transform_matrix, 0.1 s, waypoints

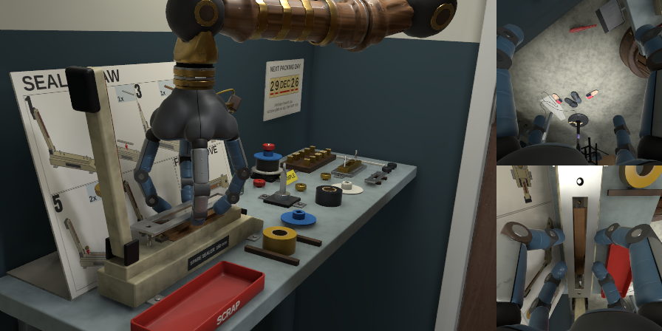R 567 -6 91, 0 0 -100, -52 85 0, 64, tips 0 -42 178, 42 2 177, 2 42 178, -40 -2 177. L 679 409 284, 0 0 -100, 0 -100 0, 195, tips 0 110 179, 110 0 179, 0 -110 179, -110 0 179. Base. Camera 270 694 365, 28 -92 -26, -95 -30 5
right matrix: -0.852 -0.523 0.000 0.567 -0.523 0.852 0.000 -0.006 0.000 0.000 -1.000 0.091; gripper: 0.064; thumb: 0.000 -0.042 0.178; index: 0.042 0.002 0.177; middle: 0.002 0.042 0.178; ring: -0.040 -0.002 0.177
left matrix: 1.000 0.000 -0.002 0.679 0.000 -1.000 -0.001 0.409 -0.002 0.001 -1.000 0.284; gripper: 0.195; thumb: 0.000 0.110 0.179; index: 0.110 0.000 0.179; middle: 0.000 -0.110 0.179; ring: -0.110 0.000 0.179
base: 0.000 0.000 0.000

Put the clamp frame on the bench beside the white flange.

right matrix: -0.848 -0.530 0.001 0.567 -0.530 0.848 -0.004 -0.006 0.001 -0.004 -1.000 0.095; gripper: 0.050; thumb: 0.000 -0.033 0.175; index: 0.030 -0.002 0.173; middle: -0.002 0.030 0.174; ring: -0.029 0.000 0.173
left matrix: 1.000 0.000 -0.001 0.679 0.000 -1.000 0.000 0.409 -0.001 0.000 -1.000 0.284
